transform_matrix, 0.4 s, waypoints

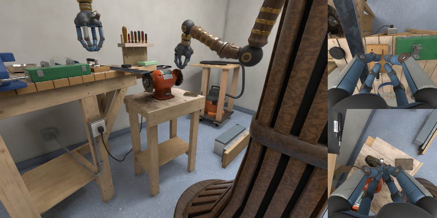R 681 -301 975, 38 -23 -89, -86 27 -44, 0, tips 0 -8 178, 8 1 179, 0 10 178, -10 0 177. L 816 281 1113, 0 0 -100, -81 59 0, 20, tips 0 20 179, 20 0 178, 0 -20 179, -20 0 179. Base. Camera -150 569 1123, 71 -59 -39, -64 -77 -1
right matrix: -0.339 -0.859 0.384 0.681 -0.936 0.268 -0.228 -0.301 0.093 -0.437 -0.895 0.975; gripper: 0.000; thumb: 0.000 -0.008 0.178; index: 0.008 0.001 0.179; middle: 0.000 0.010 0.178; ring: -0.010 0.000 0.177
left matrix: -0.587 -0.810 0.002 0.816 -0.810 0.587 -0.004 0.281 0.002 -0.004 -1.000 1.113; gripper: 0.020; thumb: 0.000 0.020 0.179; index: 0.020 0.000 0.178; middle: 0.000 -0.020 0.179; ring: -0.020 0.000 0.179
base: 0.000 0.000 0.000

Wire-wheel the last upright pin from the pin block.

right matrix: -0.338 -0.862 0.377 0.679 -0.927 0.237 -0.290 -0.296 0.161 -0.447 -0.880 0.983; thumb: -0.005 0.019 0.158; index: -0.024 0.003 0.153; middle: -0.004 -0.037 0.133; ring: 0.030 0.006 0.142
left matrix: -0.587 -0.810 0.002 0.816 -0.810 0.587 -0.004 0.280 0.002 -0.004 -1.000 1.103
